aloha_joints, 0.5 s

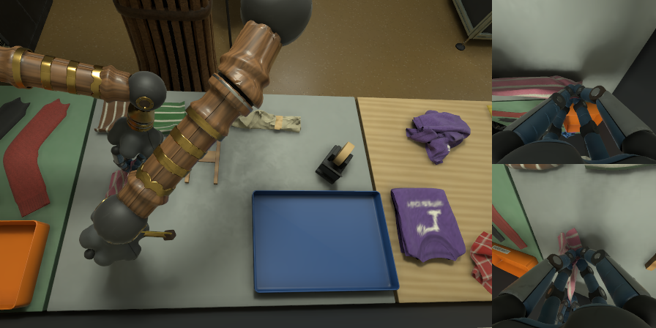R joints 14 73 -111 99 56 -96 45, 605 -16 74, 24 -37 -90, 69 72 -11, 0, tips 0 -6 181, 14 3 182, 3 13 179, -10 1 182. L joints 17 82 -113 62 112 -48 -100, 822 -20 92, 4 -39 -92, 71 66 -25, 4, tips 0 11 181, 9 1 183, -1 -13 181, -10 -3 184. Torso joints 429. Base. Camera 890 266 800, -37 7 -93, 1 100 7
[0.296, 1.423, -1.975, 1.081, 1.954, -0.840, -1.737, 0.02, 0.000, 0.011, 0.181, 0.009, 0.001, 0.183, -0.001, -0.013, 0.181, -0.010, -0.003, 0.184, 0.238, 1.280, -1.934, 1.727, 0.970, -1.671, 0.794, 0.00, 0.000, -0.006, 0.181, 0.014, 0.003, 0.182, 0.003, 0.013, 0.179, -0.010, 0.001, 0.182, 0.429, 0.000, 0.000, 0.000]

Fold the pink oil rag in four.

[0.337, 1.389, -1.971, 1.058, 1.996, -0.838, -1.830, 0.00, 0.000, -0.019, 0.160, -0.035, 0.000, 0.151, 0.000, 0.026, 0.152, 0.036, 0.000, 0.152, 0.154, 1.257, -1.906, 1.620, 1.014, -1.691, 0.769, 0.00, 0.000, 0.023, 0.162, -0.027, 0.000, 0.152, 0.000, -0.021, 0.153, 0.031, 0.000, 0.151, 0.428, 0.000, 0.000, 0.000]
